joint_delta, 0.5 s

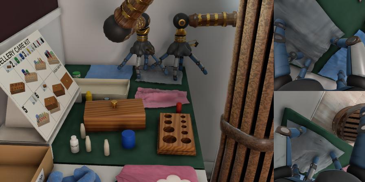R joints 56 43 -107 103 41 -88 -74, 540 -143 18, 0 0 -100, -63 78 0, 126, tips 0 -72 179, 146 0 157, 0 74 179, -146 0 158. L joints 21 43 -80 75 42 -86 1, 666 9 18, 0 0 -100, -63 78 0, 102, tips 0 63 179, 134 0 167, 0 -59 178, -135 0 167. Torso joints 505. Base. Camera -606 882 652, 75 -49 -44, -55 -83 -1

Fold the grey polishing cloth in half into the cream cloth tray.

R498499498500496500502502t500502499i499500501m500500500r501500501 L501499499500499503499534t500514500i513500490m500480500r492500494 B500500500
